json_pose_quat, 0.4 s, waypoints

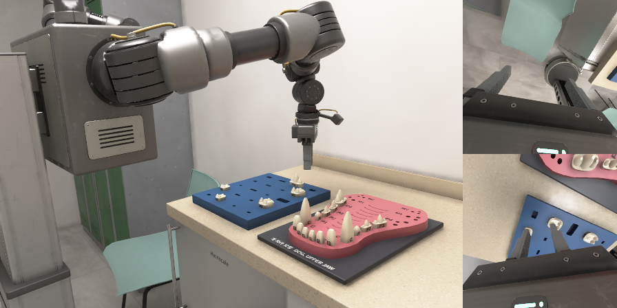R 603 -201 115, 0 0 -100, -85 -53 0, 40. L 413 457 268, 0 0 -100, 0 -100 0, 110. Base. Camera -233 -853 400, 62 75 -23, 76 -65 -5
{"right": {"position": [0.603, -0.201, 0.115], "rotation": [0.001, 0.875, -0.483, 0.000], "gripper": 0.040}, "left": {"position": [0.413, 0.457, 0.268], "rotation": [0.000, -1.000, 0.001, 0.000], "gripper": 0.110}, "base": [0.000, 0.000, 0.000]}

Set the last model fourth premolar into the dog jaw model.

{"right": {"position": [0.619, -0.153, 0.102], "rotation": [-0.002, 0.747, -0.665, 0.001]}, "left": {"position": [0.414, 0.457, 0.268]}}
